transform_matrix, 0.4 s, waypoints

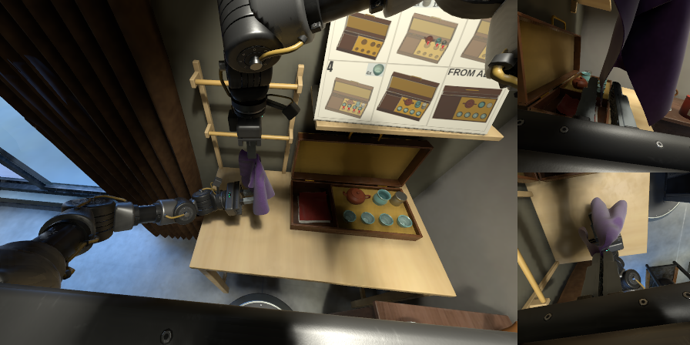R 463 50 411, -1 -1 -100, -100 -7 1, 2. L 478 24 191, 11 -98 17, -99 -11 1, 18. Base. Head 5 52. Camera 126 6 758, 62 5 -78, 8 -100 0
right matrix: 0.067 -0.998 -0.010 0.463 -0.998 -0.067 -0.006 0.050 0.006 0.010 -1.000 0.411; gripper: 0.002
left matrix: -0.012 -0.994 0.113 0.478 0.172 -0.113 -0.979 0.024 0.985 0.007 0.172 0.191; gripper: 0.018
base: 0.000 0.000 0.000
head: 0.079 0.899

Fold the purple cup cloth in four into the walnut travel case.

right matrix: 0.068 -0.998 -0.009 0.463 -0.998 -0.068 -0.006 0.050 0.006 0.010 -1.000 0.411; gripper: 0.004
left matrix: -0.012 -0.994 0.112 0.477 0.172 -0.113 -0.979 0.024 0.985 0.008 0.172 0.191; gripper: 0.012
head: 0.078 0.898
